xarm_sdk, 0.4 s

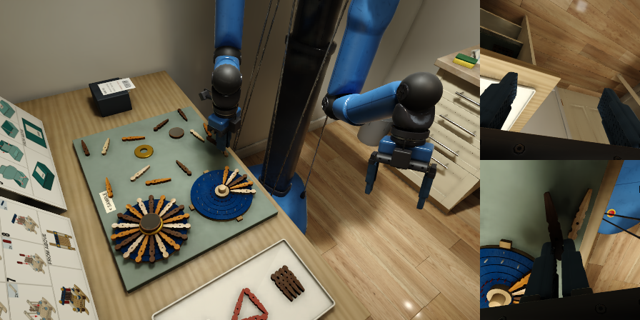R 354 -2 80, 0 0 -100, -100 -6 0, 11. L 325 460 201, 29 29 -91, -4 96 29, 94. Base. Camera 873 402 693, -59 -38 -72, -61 79 8
right.set_servo_cartesian([353.5, -2.0, 79.7, 180.0, -0.3, -86.5])
right.set_gripper_position(101)
left.set_servo_cartesian([325.2, 460.5, 201.1, 162.5, 16.6, 177.4])
left.set_gripper_position(850)
base.move(0.0, 0.0, 0.0)

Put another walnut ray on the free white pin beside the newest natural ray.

right.set_servo_cartesian([396.1, 88.7, 83.9, 179.8, -0.1, -78.6])
right.set_gripper_position(2)
left.set_servo_cartesian([325.3, 460.6, 200.9, 162.5, 16.6, 177.4])
base.move(-0.1, -0.1, 0.0)
